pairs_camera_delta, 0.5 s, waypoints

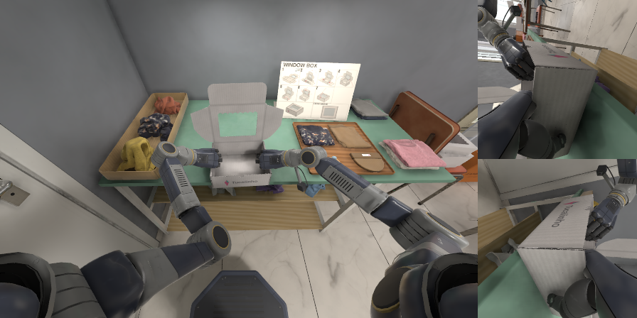R 113 20 722, -6 2 100, -100 8 -6, 2, tips 15 36 124, 21 52 126, 4 53 125, -13 52 122, -28 51 109. L -112 15 720, 7 2 100, -99 -8 7, 2, tips 13 -38 123, 21 -56 124, 4 -53 126, -12 -52 122, -28 -54 109. Base. Head 0 49. Camera 585, 0 -66 -75

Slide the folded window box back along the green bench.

R: position x=+1 y=+0 z=-7 rotation rx=+0.4 ry=+1.7 rz=+2.5 grip=-2 thumb thumb_x=+3 thumb_y=+28 thumb_z=-12 index index_x=-1 index_y=-16 index_z=-7 middle middle_x=+0 middle_y=-7 middle_z=-3 ring ring_x=+1 ring_y=-3 ring_z=-1 little little_x=+1 little_y=-2 little_z=-1 | L: position x=-1 y=-8 z=+1 rotation rx=+0.5 ry=+1.9 rz=+2.3 grip=-2 thumb thumb_x=+4 thumb_y=-24 thumb_z=-10 index index_x=+0 index_y=+12 index_z=-5 middle middle_x=+1 middle_y=+11 middle_z=-5 ring ring_x=+0 ring_y=+4 ring_z=-2 little little_x=+0 little_y=+2 little_z=+0 | base forward=+0 left=+0 turn_left=+0.0
